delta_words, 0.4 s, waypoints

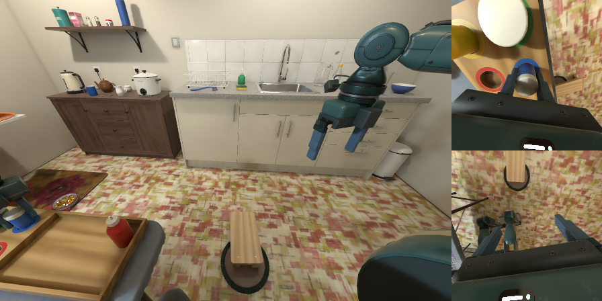R 262 203 310, 0 100 0, 96 0 29, 110. L -605 409 261, -1 100 0, 57 0 82, 36. Base. Camera 471, 0 55 84, 100 0 0

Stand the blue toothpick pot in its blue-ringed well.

R right 0 L right 0 open 23 B500500500
